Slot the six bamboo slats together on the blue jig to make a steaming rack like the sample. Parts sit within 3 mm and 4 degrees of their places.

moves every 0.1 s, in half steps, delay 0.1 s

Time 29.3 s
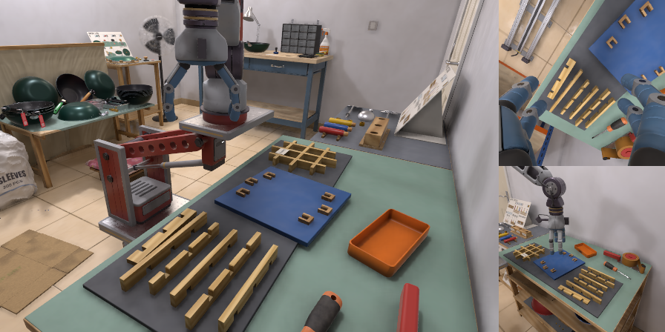C525 R476539391499600500599501511105t518438647i518558647m482558647r482442647e477428472

R566536488498564499500t500502500i500499500m500499500r500501500
R563528489498562499500i500503500m500503500r500497500
R559518490500556500500i500511499m500511499r500489499
R538510493500536500500
hold
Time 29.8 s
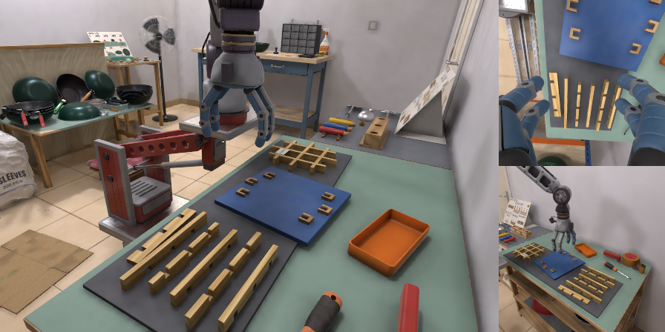C525 R493547388500600500590500457098t518443647i518556647m482556647r482444647e483431465

hold
hold
R485516487497500495500
R470534474494498492500
R453550462492496488500
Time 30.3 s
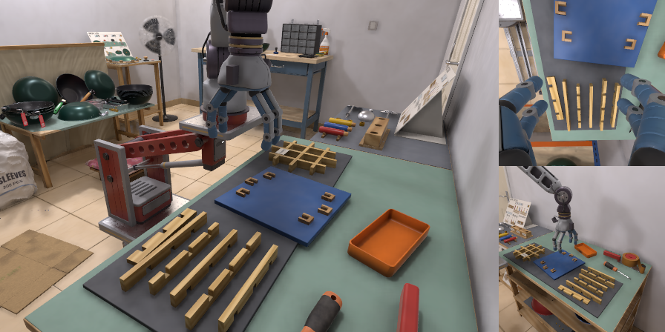C525 R494548387501600499588499452100t518442647i518558647m482558647r482442647e483432464

R450556457489496485500
R444562451488496484500
R444564451486496485500
R443564453486496485500
R443562453488496484500
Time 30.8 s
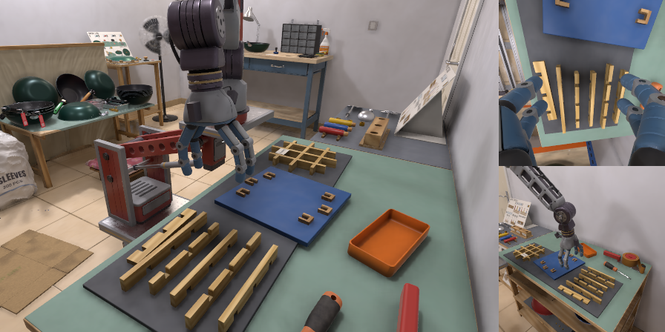C525 R481563375513599491588484456100t518442647i518558647m482558647r482442647e475439452

R446562453489496485500
R447560454489496485500
R455550461489498488500
R463538470492498491500
R480522483494498495500
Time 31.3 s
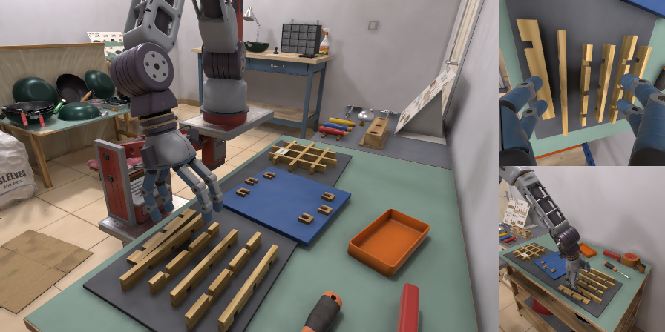C525 R468578363527595483586469461100t518442647i518558647m482558647r482442647e463451439

R494508495497500497500
hold
R500500500
R500502500
R502512501
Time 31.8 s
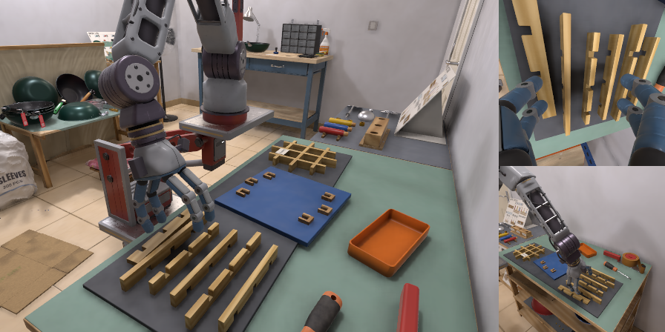C525 R465581361529594480586465462100t518442647i518558647m482558647r482442647e461453437

R503522503502500501500
R502526501
R500522500
R500518500
R500514500
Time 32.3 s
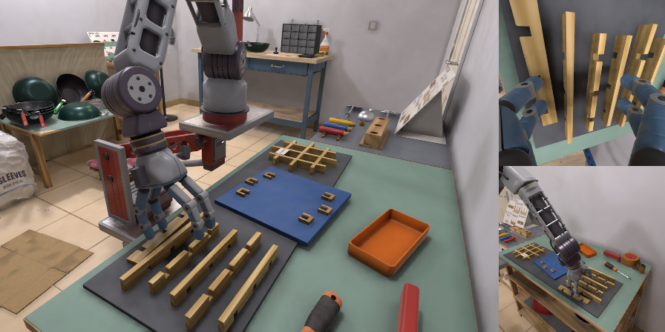C525 R466586361529594481586466462100t518442647i518558647m482558647r482442647e461456434

R502510501
R503510505
R509508514
R513508525t500498500
R520508538497502497500
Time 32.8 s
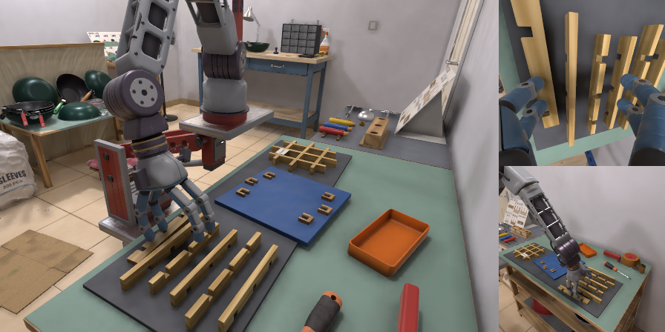C525 R466587362527594482586467462098t518444647i518558647m482558647r482442647e461456434

R525508551498506496500t501497500
R530508563500508497500t501496500
R532508570500508497500
R535508576500510497500t501495500
R538508575498512496500
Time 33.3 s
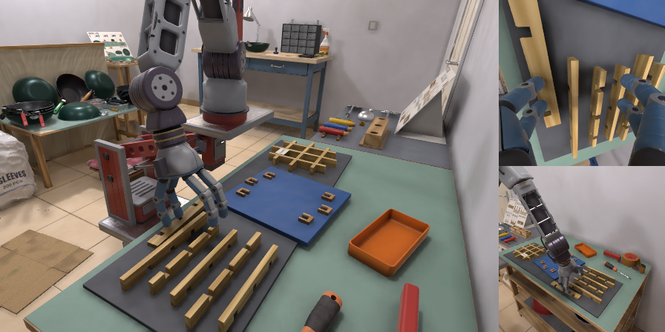C525 R472587375526594480585468459098t518444647i518558647m482558647r482442647e464450440

R538508573498514496500t502495500
R537510570500514497500t502495500
R535510563500512497500t502494500
R530508550498512496500
R525506538498510496500t500496500
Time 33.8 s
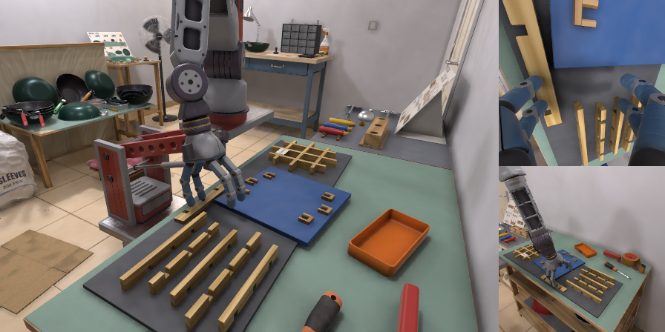C525 R480587393524595478580468450100t520441646i518558647m482558647r482442647e470443447

R522506530498508496500t500497500
R515506519
R511506512497504495500t501497500
R507502504t501498500
R506498502
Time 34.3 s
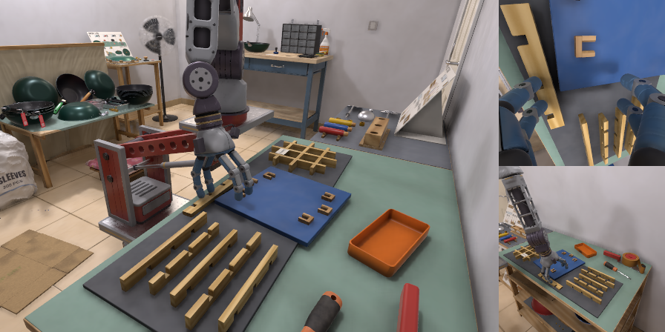C525 R484587399522595477578469445101t518441646i518558647m482558647r482442647e473440450

R502494507498502493500
R498494517501502490500
R495496524502500491500t500499501
R492498527504500493500t500502501
R496500520
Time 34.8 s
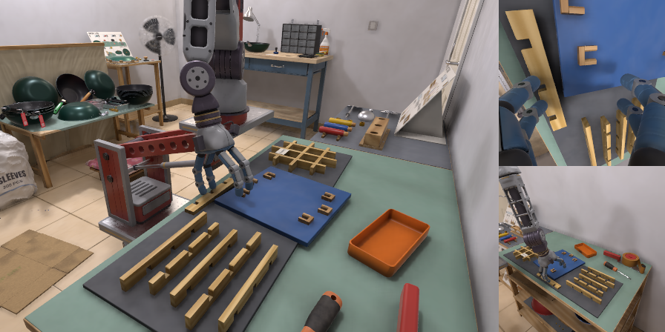C525 R484586403525594478576466444103t519439646i518558647m482558647r482442647e472439451

Rt499503500
hold
hold
R493502502500502500500
R488504505501504498500
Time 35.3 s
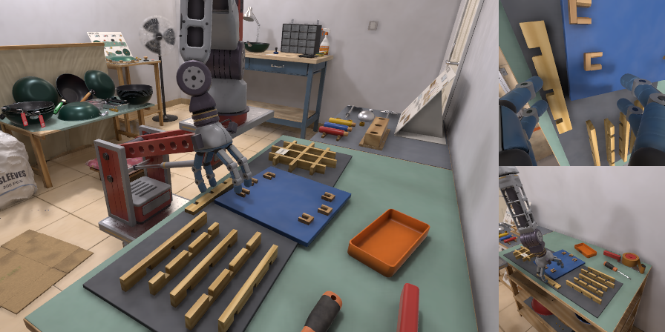C525 R484586406527594479575466444099t518442647i518558647m482558647r482442647e470439452

R489510504
R496516502
R501516498
R504510498
R508504494
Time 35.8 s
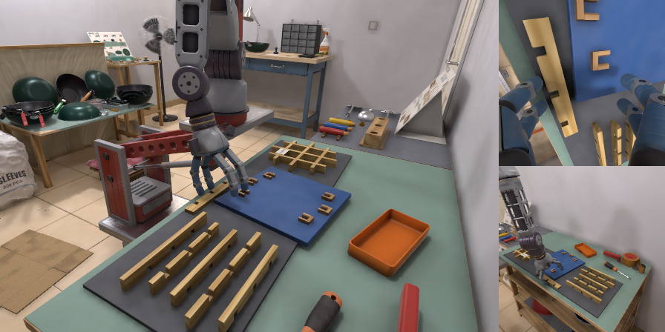C525 R482589406527594479574466442099t518442647i518558647m482558647r482442647e469441450

R511500491
R515500489
R515500489
R513502488t501506501
R512500489t501510501
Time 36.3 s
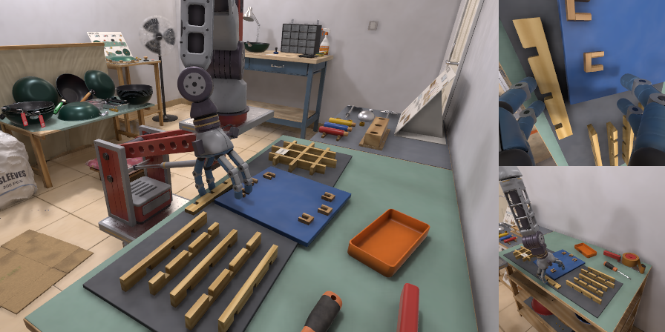C525 R485590405527594480574467442108t518434645i518558647m482558647r482437646e471441449

R511496491i500496501m500496501r500508502
R508492494t500517503i500490501m500490501r500515503
R504488495t500521503i500482501m500482501r500522503
R503488497t500517501i500479500m500479500r500526501
R503490497t500494499i500509499m500509499r500494499
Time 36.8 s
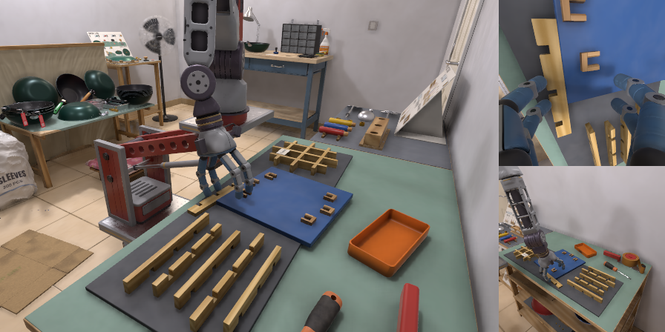C525 R486588403527594479574466442080t518450648i518546648m482546648r482450648e472441449

R505490497r500487498
R505490497t500487499r500486498
R505492497t500496500r500494499
R504494495r500499500
R507494495t500501500r500502500
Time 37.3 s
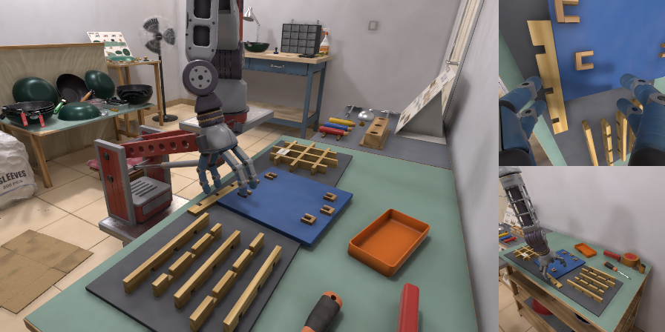C525 R487586403527594479574466442100t518441647i518557647m482557647r482440647e473439451

R507494495
R507494495
R507494492
R511494491
R512494492
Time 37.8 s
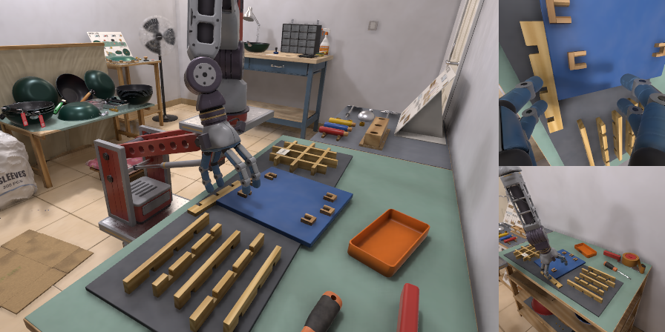C525 R489584401527594479574466442099t518442647i518558647m482558647r482442647e474439452

R511494494
R507488495
R503482497
R500486500
R500494500
